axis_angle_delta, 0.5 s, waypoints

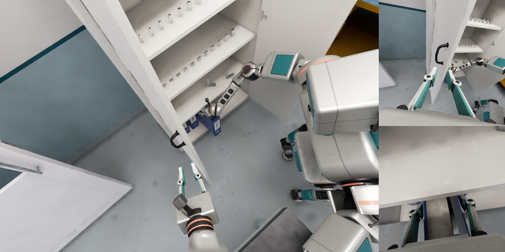R 809 -482 338, 41 -48 -78, -76 -65 0, 85. L 783 192 1093, 27 -82 -50, -95 -31 0, 30. Camera 660 323 1689, 18 -44 -88, -98 -2 -19

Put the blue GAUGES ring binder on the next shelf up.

right position: -0.3 0.4 0.4; rotation: -0.72 -0.58 0.38 0.3; gripper: 6.1
left position: 0.1 -0.1 0.0
